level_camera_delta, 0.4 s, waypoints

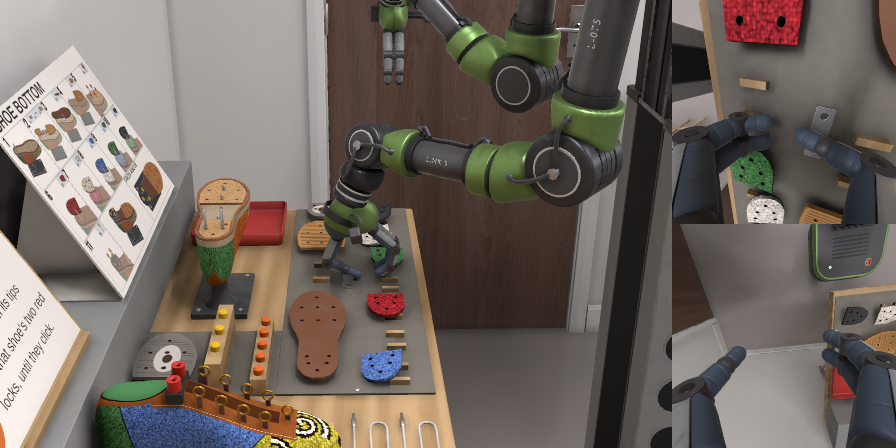R 110 467 1798, 0 100 0, -2 0 -100, 84, tips 0 -51 145, 12 50 147, -12 50 146. L 46 703 1337, 26 97 0, -97 26 0, 22, tips 0 20 129, 12 -19 131, -12 -19 131. Base. Camera 710, -1 41 91, 100 1 0

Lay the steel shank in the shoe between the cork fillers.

R500500500500500500499t500499500i500500500m500501500 L481487500501508519501t500501500i500499500m500499500
